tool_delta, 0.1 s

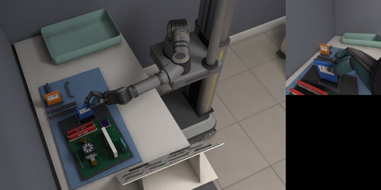R -283 1255 842, -66 68 -32, -43 1 90, 2, tips 12 31 104, 21 45 105, 5 46 105. Base. Camera 1398, -2 81 58, 100 2 0

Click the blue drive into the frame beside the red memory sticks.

R489499510500500500498t502516494i497490496m500493497 B500500500
